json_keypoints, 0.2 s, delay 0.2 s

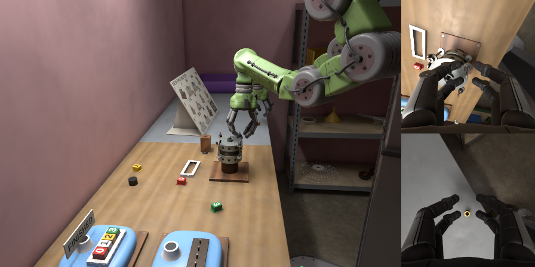R 477 -452 68, -5 -34 -94, -99 13 0, 30, tips 18 -23 146, 18 23 146, -18 23 146, -18 -23 146. L 376 55 147, -1 12 -99, -82 -57 -6, 22, tips 18 18 146, 18 -20 146, -18 -16 146, -18 16 146. Base. Camera -29 1008 563, 48 -79 -37, -86 -51 -4
{"right": {"points": [483.0, -411.0, 180.8, 502.0, -455.2, 68.0, 452.2, -448.5, 68.2], "thumb": [18.1, -23.5, 146.4], "index": [18.4, 22.8, 146.2], "middle": [-18.4, 22.6, 146.1], "ring": [-18.4, -23.0, 146.4]}, "left": {"points": [377.0, 40.4, 266.5, 358.9, 43.3, 146.1, 393.2, 67.0, 148.8], "thumb": [17.9, 17.9, 145.8], "index": [18.4, -20.0, 146.0], "middle": [-18.4, -16.0, 146.4], "ring": [-18.4, 16.2, 146.1]}, "base": [0.0, 0.0, 0.000]}

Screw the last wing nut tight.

{"right": {"points": [482.9, -410.8, 180.7, 501.8, -455.1, 68.0, 452.0, -448.3, 68.2], "index": [18.4, 22.9, 146.2], "middle": [-18.4, 23.3, 145.9], "ring": [-18.4, -22.7, 146.2]}, "left": {"points": [376.9, 40.4, 266.4, 357.1, 42.0, 145.8, 395.0, 68.3, 148.8], "thumb": [17.9, 20.9, 146.8], "index": [18.4, -21.4, 146.1], "middle": [-18.4, -20.3, 146.4], "ring": [-18.4, 20.8, 146.6]}, "base": [0.1, 0.1, 0.000]}
